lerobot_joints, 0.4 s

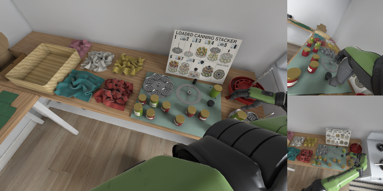R joints -45 73 39 80 60, 214 -615 171, 27 27 -92, 84 40 37, 60, tips 15 9 125, 24 84 126, 7 85 126, -10 40 66. Torso joints 819. Base. Head -25 57. Camera 113 -30 761, 49 -23 -84, -42 -91 0
{"j1.pos": -44.9, "j2.pos": 72.9, "j3.pos": 38.8, "j4.pos": 80.0, "j5.pos": 60.5, "grip.pos": 63, "thumb_x.pos": 14.6, "thumb_y.pos": 8.9, "thumb_z.pos": 124.6, "index_x.pos": 23.7, "index_y.pos": 83.9, "index_z.pos": 125.9, "middle_x.pos": 6.8, "middle_y.pos": 84.6, "middle_z.pos": 125.6, "ring_x.pos": -10.2, "ring_y.pos": 40.3, "ring_z.pos": 66.0, "t1.pos": 819.4, "forward.pos": 0.0, "left.pos": 0.0, "turn_left.pos": 0.0, "pan.pos": -25.0, "tilt.pos": 57.1}

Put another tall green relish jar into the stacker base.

{"j1.pos": -36.4, "j2.pos": 68.8, "j3.pos": 52.4, "j4.pos": 60.1, "j5.pos": 57.6, "grip.pos": 63, "thumb_x.pos": 14.7, "thumb_y.pos": 8.6, "thumb_z.pos": 124.6, "index_x.pos": 23.6, "index_y.pos": 83.3, "index_z.pos": 125.9, "middle_x.pos": 6.8, "middle_y.pos": 84.8, "middle_z.pos": 125.6, "ring_x.pos": -10.2, "ring_y.pos": 40.8, "ring_z.pos": 65.8, "t1.pos": 821.3, "forward.pos": -0.1, "left.pos": 0.0, "turn_left.pos": 0.0, "pan.pos": -25.0, "tilt.pos": 57.1}
